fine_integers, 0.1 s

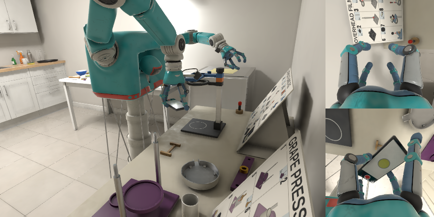R 321 -227 197, 0 -2 -100, -64 -77 1, 51, tips 0 -31 122, 82 0 119, 0 34 122, -79 0 121. L 514 267 272, 65 -48 -59, -76 -49 -43, 56, tips 0 34 123, 35 0 123, 0 -35 123, -35 0 123. Base. Camera 579 -917 441, -39 86 -34, 92 39 -6
32052,-22743,19669,29366,-10702,50,5093,0,-3078,12226,8215,0,11934,0,3355,12242,-7919,0,12068,51395,26657,27244,22889,-15676,13994,5573,0,3422,12282,3492,0,12293,0,-3491,12294,-3515,0,12261,0,0,0

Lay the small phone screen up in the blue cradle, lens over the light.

32355,-22395,21843,30193,-8244,-60,3599,0,54,10514,8491,0,11721,0,-1261,9349,-7908,0,12076,51394,26609,27244,22888,-15681,13995,5579,0,3369,12284,3482,0,12296,0,-3467,12292,-3507,0,12267,1,-1,-1
